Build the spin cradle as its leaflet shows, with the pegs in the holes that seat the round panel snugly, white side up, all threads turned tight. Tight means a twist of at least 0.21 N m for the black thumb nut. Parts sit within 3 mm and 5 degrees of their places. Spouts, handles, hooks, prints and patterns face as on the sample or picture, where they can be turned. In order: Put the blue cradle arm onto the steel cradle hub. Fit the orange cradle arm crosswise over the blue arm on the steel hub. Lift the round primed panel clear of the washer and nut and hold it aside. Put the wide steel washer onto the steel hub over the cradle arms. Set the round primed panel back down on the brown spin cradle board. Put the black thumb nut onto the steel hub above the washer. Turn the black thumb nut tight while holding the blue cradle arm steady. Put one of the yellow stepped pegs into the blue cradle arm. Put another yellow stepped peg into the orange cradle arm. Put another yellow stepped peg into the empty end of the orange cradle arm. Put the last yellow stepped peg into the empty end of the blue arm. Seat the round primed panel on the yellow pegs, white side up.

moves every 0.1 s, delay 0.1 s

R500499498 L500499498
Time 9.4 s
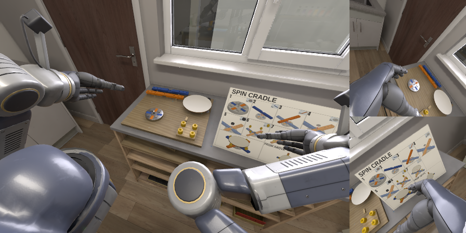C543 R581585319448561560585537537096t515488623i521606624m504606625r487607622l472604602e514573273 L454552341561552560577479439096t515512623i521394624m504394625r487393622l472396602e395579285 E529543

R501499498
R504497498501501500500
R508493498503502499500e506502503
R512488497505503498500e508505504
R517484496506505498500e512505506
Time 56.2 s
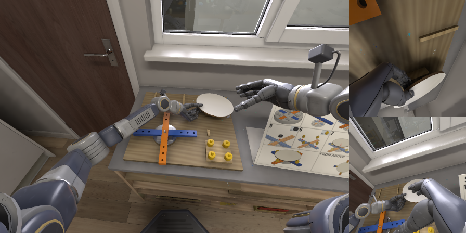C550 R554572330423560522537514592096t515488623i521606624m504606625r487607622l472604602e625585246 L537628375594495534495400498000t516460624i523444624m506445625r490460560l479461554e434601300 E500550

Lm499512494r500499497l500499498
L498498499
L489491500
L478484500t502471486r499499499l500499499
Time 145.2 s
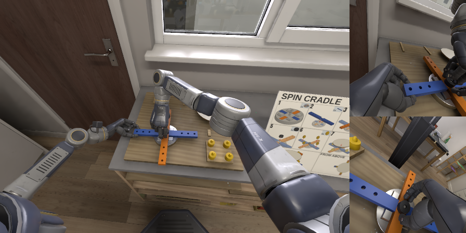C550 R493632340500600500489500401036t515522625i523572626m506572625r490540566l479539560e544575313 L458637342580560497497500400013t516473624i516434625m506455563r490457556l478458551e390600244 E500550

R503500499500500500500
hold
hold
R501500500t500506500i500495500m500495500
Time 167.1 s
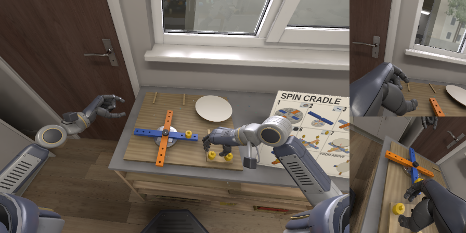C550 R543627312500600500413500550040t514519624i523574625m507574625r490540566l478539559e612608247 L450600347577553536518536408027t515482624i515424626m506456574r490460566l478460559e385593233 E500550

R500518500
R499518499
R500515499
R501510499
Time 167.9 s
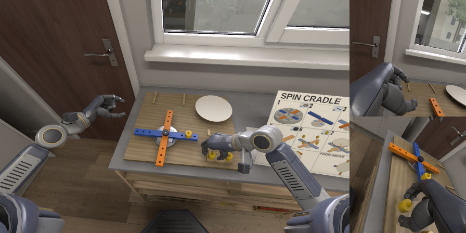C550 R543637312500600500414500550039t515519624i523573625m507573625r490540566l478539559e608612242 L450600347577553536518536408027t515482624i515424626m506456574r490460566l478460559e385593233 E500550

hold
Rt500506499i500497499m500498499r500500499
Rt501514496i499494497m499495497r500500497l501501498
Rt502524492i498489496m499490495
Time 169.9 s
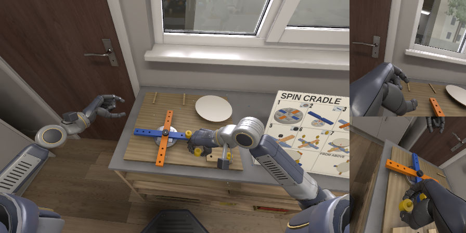C550 R525629312500600500414500550022t515529623i524566625m507566625r490543556l478542551e606611258 L450600347577553536518536408027t515482624i515424626m506456574r490460566l478460559e385593233 E500550

R449492497
R449493498
R452495498
R457497497e469493532
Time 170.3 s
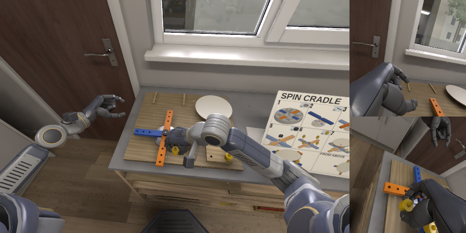C550 R500625312501600500414501550022t515529623i524566625m507566625r490543556l478542551e590609284 L450600347577553536518536408027t515482624i515424626m506456574r490460566l478460559e385593233 E500550

R470500497e478494520
R482503498
R493503499
R499501499
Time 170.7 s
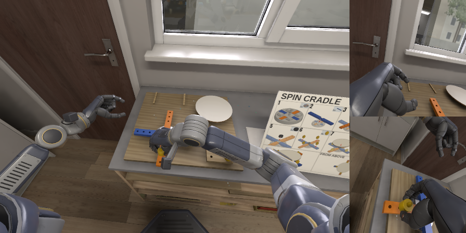C550 R490627311500600500414500550022t515529623i524566625m507566625r490543556l478542551e583608290 L450600347577553536518536408027t515482624i515424626m506456574r490460566l478460559e386593233 E500550

hold
hold
R501502500499500501500
R502505500499500502500
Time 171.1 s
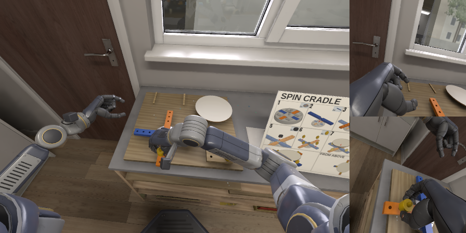C550 R490627311500600500414500550022t515529623i524566625m507566625r490543556l478542551e583608289 L450600347577553536518536408027t515482624i515424626m506456574r490460566l478460559e386593233 E500550

R502507500499500502500
R501508500 L501499499
R501509499
R501509499
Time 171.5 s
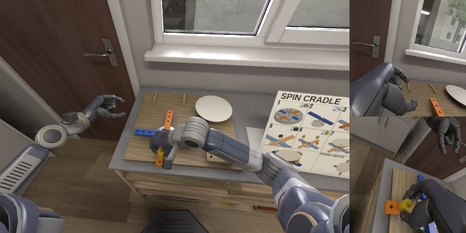C550 R490631312498600498414499550022t515529623i524566625m507566625r490543556l478542551e584611286 L450600347577553536518536408027t515482624i515424626m506456574r490460566l478460559e386593233 E500550

R501511499
R501512499
R501511499
R502511499
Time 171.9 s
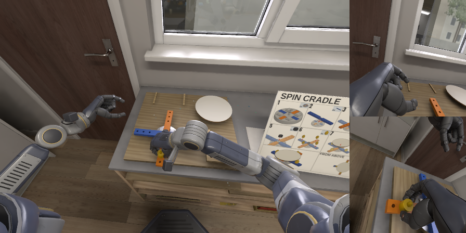C550 R490633312497600499414498550022t515529623i524566625m507566624r490543556l478542551e584612284 L450600347577553536518536408027t515482624i515424626m506456574r490460566l478460559e386593233 E500550

hold
R502509500
R502504500
R502500500
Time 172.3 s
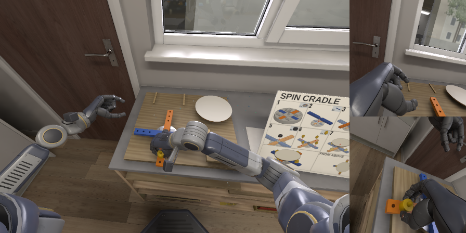C550 R490633313497600499414498550022t515529623i524566625m507566624r490543556l478542551e584613284 L450600347577553536518536408027t515482624i515424626m506456574r490460566l478460559e386594234 E500550

R501500499
hold
hold
hold
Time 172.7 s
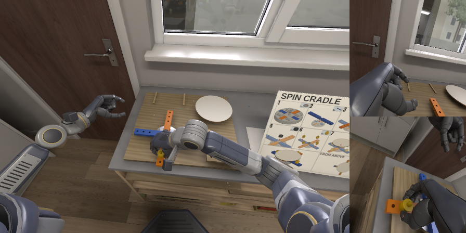C550 R490633312498600498414499550022t515529623i524566625m507566624r490543556l478542551e584612284 L450600347577553536518536408027t515482624i515424626m506456574r490460566l478460559e386593233 E500550

Rt502519494i499490497m499491497
R502500499t501506498i500497499m500497499
Rt500499500i500501500m500501500
R501499499t500498500i499502500m500502500
Rt500497500i499503500m500503500
Rt500496500i500504500m500504500
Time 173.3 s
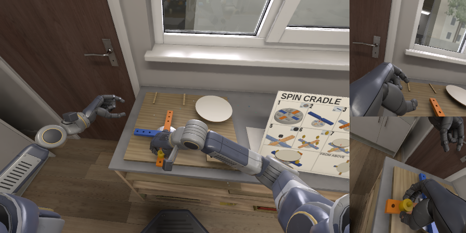C550 R490633312498600498414499550027t515527623i524569625m506568625r490543556l478542551e584612284 L450600347577553536518536408027t515482624i515424626m506456574r490460566l478460559e386593233 E500550

Rt500493501i500505500m500506500r500498504l500498504
Rm500504500r500499503l500499503
R501498499r500498507l501498506
R501492499r500500504l501500503
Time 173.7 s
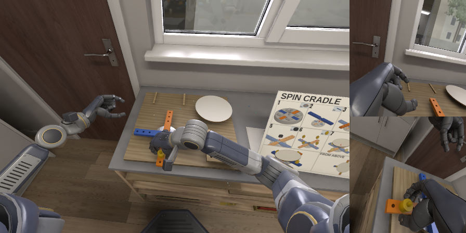C550 R490633312498600498414499550038t515520624i524574625m506573625r490542559l478540554e584612284 L450600347577553536518536408027t515482624i515424626m506456574r490460566l478460559e386593233 E500550

R501485499r500500504l500500503
R501478499r500500502l500500502e498488515
R502476499r500500502
R512480501500501500500
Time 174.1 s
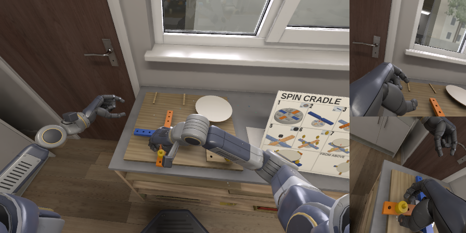C550 R490625312498600498414499550039t515520624i524574625m506574625r490541564l478540558e584609288 L450600347577553536518536408027t515482624i515424626m506456574r490460566l478460559e386593233 E500550

R524487503500503500500r500499501l501500501
R537491506500504500500r500499501
R546493507500504500500
R550496508500505499500r500500501l500499501e530501472
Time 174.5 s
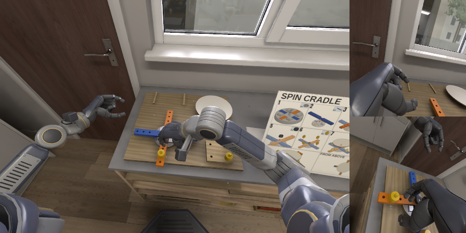C550 R502619314498600499416499554039t515520624i524574625m506574625r490540565l479540559e589608286 L450600347577553536518536408027t515482624i515424626m506456574r490460566l478460559e386593233 E500550

R550499508500505499500e528501469
R550500508500505499500e524503466
R550500508500505499500e520503466
R550500508500505499500e517501468
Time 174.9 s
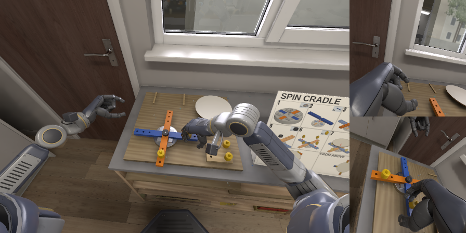C550 R524619318498600499421499561039t515520624i524574625m506574625r490540566l479539560e601609272 L450600347577553536518536408027t515482624i515424626m506456574r490460566l478460559e386593233 E500550

R550500508500505499500e514501470
R550501508500505499500e511500472
R549503508500505499500e509500474
R545509508500505499500e505503475
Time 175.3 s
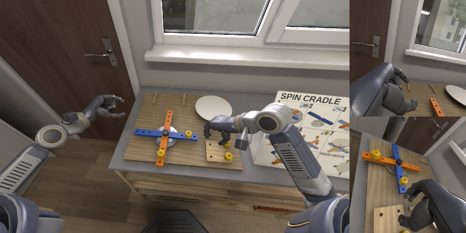C550 R549620323500600500426500567039t515520624i524574625m506574625r490540566l479539560e608610255 L450600347577553536518536408027t515482624i515424626m506456574r490460566l478460559e385593233 E500550

R539514507501504500500e501505477
R528515504501503500500e498505483
R516512502500502499500e497504489
R507507500
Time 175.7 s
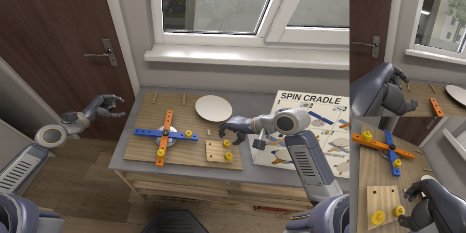C550 R561625325499600500429499571039t515520624i524574625m506574625r490540566l479539560e608612247 L450599347577553536518536408027t515482624i515424626m506456574r490460566l478460559e385593233 E500550

hold
hold
hold
hold
R500507500
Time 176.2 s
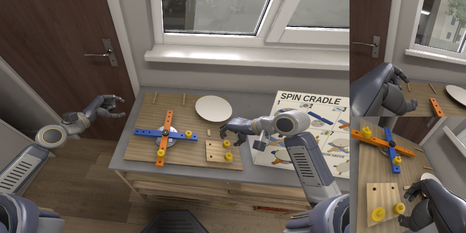C550 R562627325500600500430500571039t515520624i524574625m506574625r490540566l479539560e607612246 L450600347577553536518536408027t515482624i515424626m506456574r490460566l478460559e385593233 E500550

R500514501
R500518500
R500518500
R500514499
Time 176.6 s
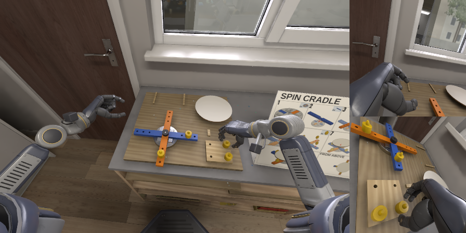C550 R562634326500600500430500571039t515520624i524574625m506574625r490540566l479539560e604616243 L450600347577553536518536408027t515482624i515424626m506456574r490460566l478460559e385593233 E500550

R500510499
hold
hold
hold
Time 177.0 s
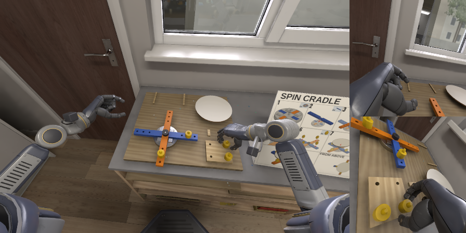C550 R562637326500600500430500571039t515520624i524574625m506574625r490540566l479539560e602617242 L450600347577553536518536408027t515482624i515424626m506456574r490460566l478460559e385593233 E500550

Rt500508500i500492500m500493500
Rt500503500i500499500m500499500
Rt501512498i500495499m500495499r500500498l500501498
Rt500504500i500495500m500496500r500499500l500501500
Ri500496500m500496500
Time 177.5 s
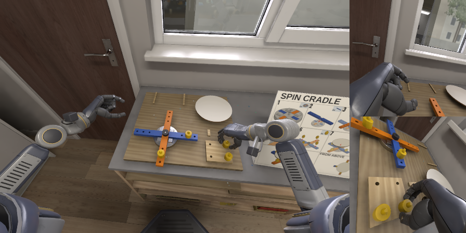C550 R562637326500600500430500571027t516527624i524569625m506569624r490540565l478539559e603617242 L450600347577553536518536408027t515482624i515424626m506456574r490460566l478460559e385593233 E500550

Rt499497501i500501501m500501501r500500501
Rt501510497i499498499m500498499r500501499l501500499
Rt502521493i499492497m500492497r500500497l501500497
Rt503528490i498485496m499486495r500500497
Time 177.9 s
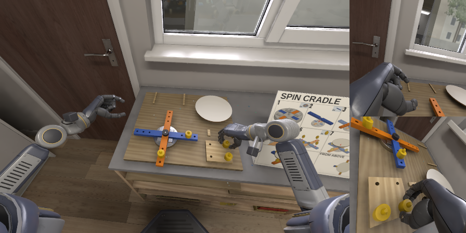C550 R562637326500600500430500571024t516529624i523568625m506568625r490540565l479540559e603617242 L450600347577553536518536408027t515482624i515424626m506456574r490460566l478460559e385593233 E500550

Rt502524492i498485496r500500497l501500497
Rr500500497
Rr500500497l500500498
Rt502525491r500500497l500500498
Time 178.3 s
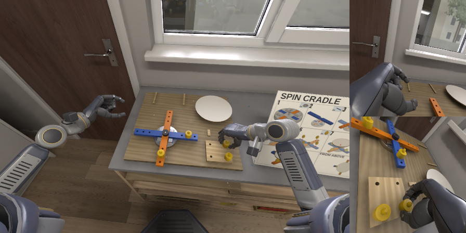C550 R562637326500600500430500571022t516530624i523567625m505566625r490540561l479540555e603617242 L450600347577553536518536408027t515482624i515424626m506456574r490460566l478460559e385593233 E500550

Ri499487496r500500497l500500498
hold
R500498499r500501498l500501498
R500495499
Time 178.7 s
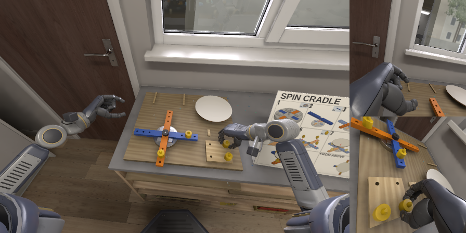C550 R562636326500600500430500571022t516530624i524567625m505566625r491540558l479540553e603617242 L450600347577553536518536408027t515482624i515424626m506456574r490460566l478460559e385593233 E500550

R501490499
R501486499t501525491r499501499l500501499
R494488503
R483493509
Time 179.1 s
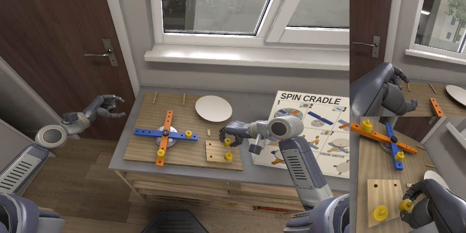C550 R561632326500600500430500571022t515530624i524566625m505566625r490541557l478541552e605615245 L450600347577553536518536408027t515482624i515424626m506456574r490460566l478460559e385593233 E500550

R472495516r500502499
R463495522e501492538
R458495525e498489544
R456495525e492489545
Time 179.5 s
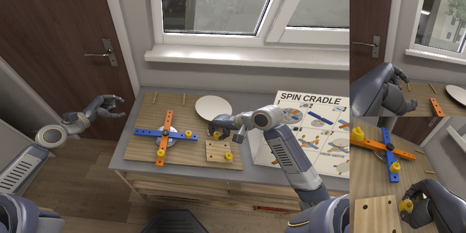C550 R548630334500600500429501571022t515530624i524566625m505566625r490543556l478542551e605613256 L450600347577553536518536408027t515482624i515424626m506456574r490460566l478460559e385593233 E500550

R455494525e487489545
R455494525e484488544
R456494525e480487542
R456495525e477486540
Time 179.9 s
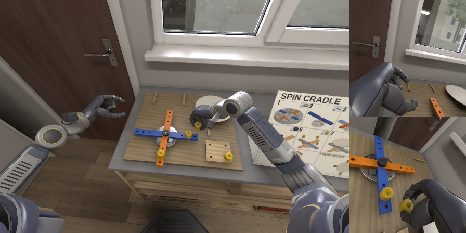C550 R529628346501600499429501571022t515530624i524566625m505566625r490543556l478542551e600607276 L450600347577553536518536408027t515482624i515424626m506456574r490460566l478460559e385593233 E500550

R456495525e474485538
R457494526e471484535
R459495525e469484531
R461497523e469485526
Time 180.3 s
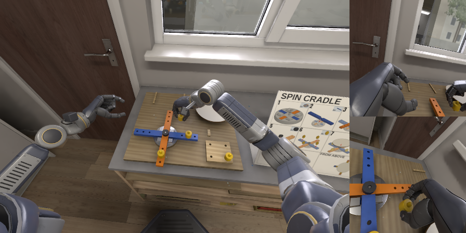C550 R507625359501600499429501571022t515530624i524566625m505566625r490543556l478542551e585598297 L450600346577553536518536408027t515482624i515424626m506456574r490460566l478460559e386593232 E500550

R469500518
R480503512
R491504506
R498502502
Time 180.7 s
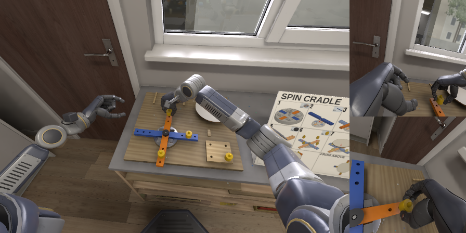C550 R496626365501600500429501571022t515530624i524566625m505566625r490543556l478542551e577595303 L450600346577553536518536408027t515482624i515424626m506456574r490460566l478460559e386593232 E500550

hold
hold
hold
R502502499
R502505499
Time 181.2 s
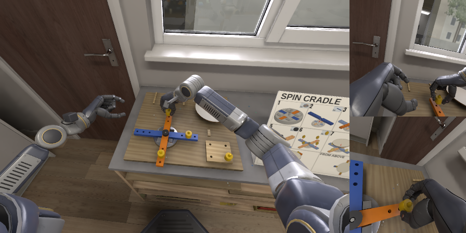C550 R496627365500600500430500571022t515530624i524566625m505566625r490543556l478542551e576595302 L450600346577553536518536408027t515482624i515424626m506456574r490460566l478460559e386593232 E500550

R502507499
R502508499
R501509499
R501509499
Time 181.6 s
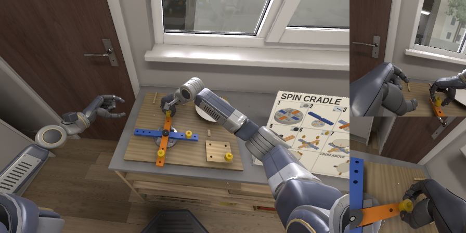C550 R497630365500600500430500571022t515530624i524566625m505566625r490543556l478542551e576597302 L450600346577553536518536408027t515482624i515424626m506456574r490460566l478460559e386593232 E500550

R501512499
R502514499
R502515499
R502514499
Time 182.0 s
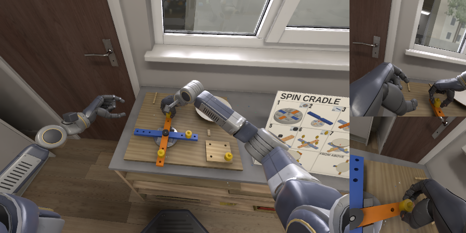C550 R496633366500600501429499571021t515530624i524566625m505566624r490543556l478542551e576599301 L450600347577553536518536408027t515482624i515424626m506456574r490460566l478460559e386594233 E500550

hold
hold
R502506498
R502501498
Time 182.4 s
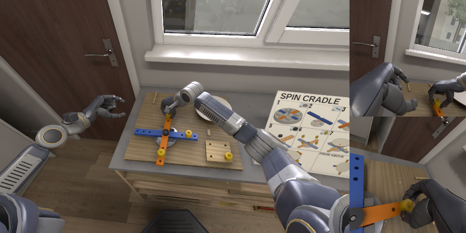C550 R496633366499600501430499571021t515530623i524566625m505566624r490543556l478542551e576599301 L450600347577553536518536408027t515482624i515424626m506456574r490460566l478460559e386594234 E500550

hold
R501502499
hold
hold
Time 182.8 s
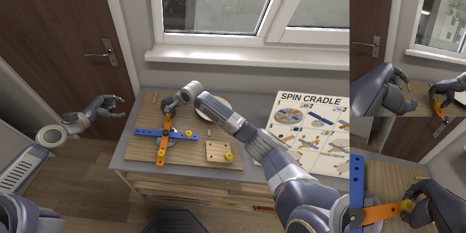C550 R496632365500600500430500571021t515530624i524566625m505566624r490543556l478542551e576598301 L450600347577553536518536408027t515482624i515424626m506456574r490460566l478460559e386593233 E500550

R502501499t502519494i498491498m500491497
Rt501507498i499497499m500497499
R502500499t500499500i500501500m500501500
Rt500498500i500502500m500502500
Rt500497500i500503500m500503500
Rt500496500i500504500m500504500
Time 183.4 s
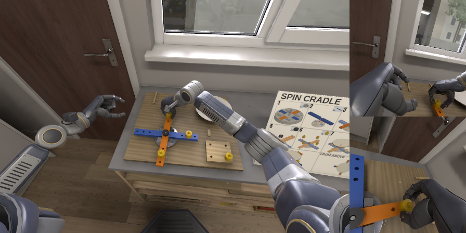C550 R497633365500600500430500571027t515527624i524569625m505569625r490543556l478542551e576598301 L450600346577553536518536408027t515482624i515424626m506456574r490460566l478460559e386593233 E500550

Rt500492500i500506500m500506500r500500503l500499501
Rt500494500i500504500m501504500r500499504l501498506
R500497498i500502500r500498507 L501498499
R500491499l500499503 L501489499
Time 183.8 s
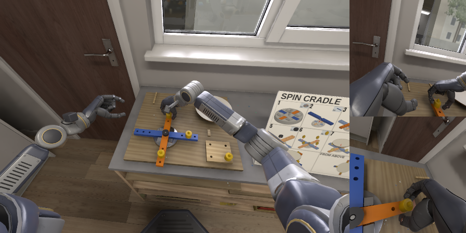C550 R497633365500600500430500571038t515521624i524574625m506574625r490542559l479540555e576598301 L450600346577553536518536408027t515482624i515424626m506456574r490460566l478460559e386593232 E500550

R501484499r500500503l500500502e502491506 L501478499
R501478499r500500502l500500502e502488507 L501468499
R503475498r500500502e502489506 L502463499
R509480491500498500500l500500502e509495500 L502466499
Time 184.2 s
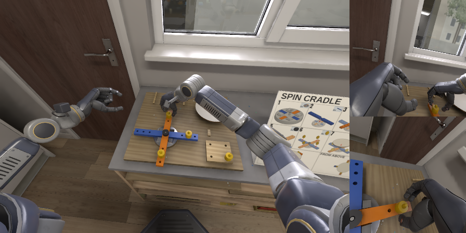C550 R497625365500600500430500571039t515520624i524574625m506574625r490541564l478539558e577595302 L450589346577553536518536408027t515482624i515424626m506456574r490460566l478460559e382586234 E500550

R519488483500496500500r500499501 L502473499
R529492475500493500500r500499501 L502484498
R536493470500491500500
R539496468500491500500 L501499499
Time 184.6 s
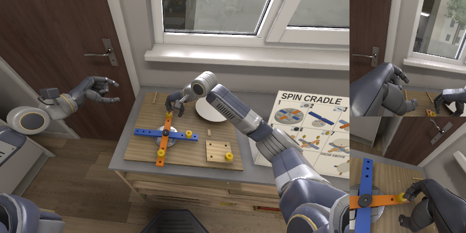C550 R506619357500600501424500565039t515520624i524574625m506574625r490540566l478539559e584595299 L450579346577553536518536408027t515482624i515424626m506456574r490460566l478460559e379576236 E500550

R539499466499491500500e530511471
R539500466499491500500e528510469
R539500466499491500500e525511467
R540500466499491500500e522511465
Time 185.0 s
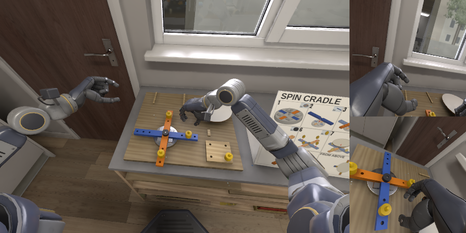C550 R525619341500600501415500553039t515520624i524574625m506574625r490540566l478539560e600602282 L450580347577553536518536408027t515482624i515424626m506456574r490460566l478460559e379577236 E500550

R540500466500490500500e519510464
R539500466500490500500e517509463
R539501466499491500500
R539502467499491499500
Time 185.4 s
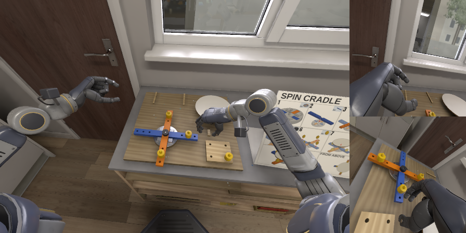C550 R540619328499600501409499542039t515520624i524574625m506574625r490540566l478539560e606606270 L450580347577553536518536408027t515482624i515424626m506456574r490460566l478460559e378576237 E500550

R538505468499491499500
R536510470499491500500
R531514473499492500500
R522514480499495500500
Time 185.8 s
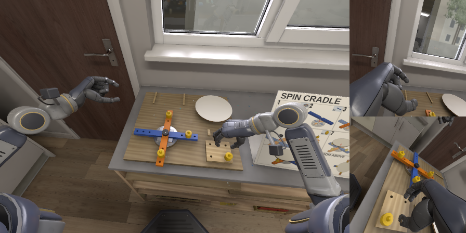C550 R557623314500600501404500529039t515520624i524574625m506574625r490540566l478539560e608612249 L450580347577553536518536408027t515482624i515424626m506456574r490460566l478460559e378576237 E500550

R514513488499497500500
R507508495
hold
hold
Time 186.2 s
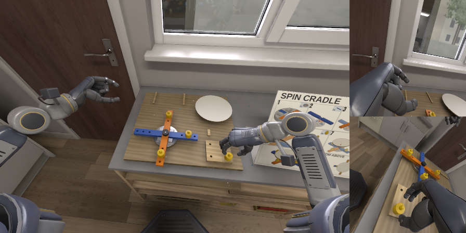C550 R561626311499600500404500526039t515520624i524574625m506574625r490540566l478539560e606614244 L450580347577553536518536408027t515482624i515424626m506456574r490460566l478460559e378576237 E500550

hold
hold
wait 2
L499499499
hold
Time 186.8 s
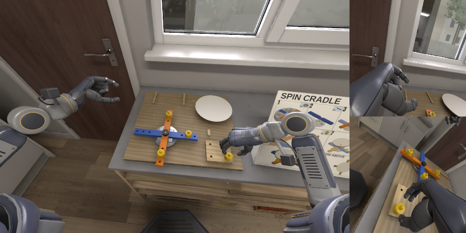C550 R561626311500600500404500527039t515520624i524574625m506574625r490540566l478539560e606613244 L450580347577553536518536408027t515482624i515424626m506456574r490460566l478460559e378576237 E500550

hold
hold
R500507499e499500496
R499514499
R499518500 L500500498
